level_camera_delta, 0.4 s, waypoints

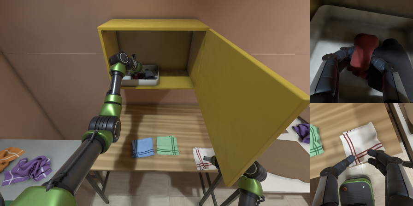R 317 707 369, 4 85 53, 97 9 -22, 29, tips 0 -24 145, 12 22 146, -12 22 146. L -117 413 809, -5 71 70, 100 0 6, 18, tips 0 16 146, 12 -19 147, -12 -18 146. Base. Head 7 39. Camera 1575, 0 63 78, 100 0 0

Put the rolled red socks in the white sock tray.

R500500500i500500500m500500500 L510501498501499500497t500499499i500501499m500501500 B500500500
